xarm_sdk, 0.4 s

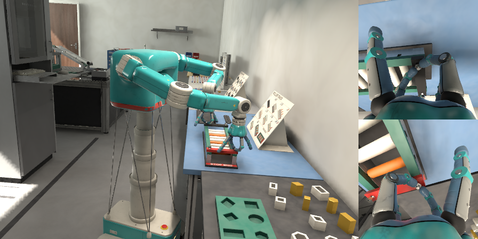R 560 -210 78, -1 0 -100, 65 -76 -1, 11, tips 0 -12 110, 84 0 117, 0 12 110, -86 0 117. L 333 150 76, 0 0 -100, -82 57 0, 10, tips 0 12 110, 84 0 118, 0 -11 110, -86 0 117. Base. Camera 697 -1468 559, -30 91 -27, 94 33 6
right.set_servo_cartesian([560.0, -209.8, 77.5, -179.7, 0.1, 40.9])
right.set_gripper_position(71)
right.move_thumb(0.0, -12.0, 110.2)
right.move_index(84.5, 0.0, 117.3)
right.move_middle(0.0, 12.0, 110.0)
right.move_ring(-85.6, 0.0, 117.1)
left.set_servo_cartesian([333.4, 150.4, 75.8, -179.8, 0.1, -124.9])
left.set_gripper_position(69)
left.move_thumb(0.0, 12.1, 109.7)
left.move_index(84.4, 0.0, 117.6)
left.move_middle(0.0, -11.5, 109.8)
left.move_ring(-85.9, 0.0, 117.0)
base.move(0.0, 0.0, 0.0)

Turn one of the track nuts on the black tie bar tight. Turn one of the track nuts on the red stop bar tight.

right.set_servo_cartesian([560.0, -210.5, 76.0, -179.7, 0.1, 36.3])
right.set_gripper_position(111)
right.move_thumb(0.0, -14.8, 110.4)
right.move_index(89.7, 0.0, 114.2)
right.move_middle(0.0, 14.9, 110.0)
right.move_ring(-88.6, 0.0, 114.9)
left.set_servo_cartesian([333.2, 150.1, 75.6, -179.7, -0.1, -128.9])
left.set_gripper_position(114)
left.move_thumb(0.0, 15.1, 109.7)
left.move_index(90.1, 0.0, 113.8)
left.move_middle(0.0, -15.3, 110.6)
left.move_ring(-88.6, 0.0, 114.2)
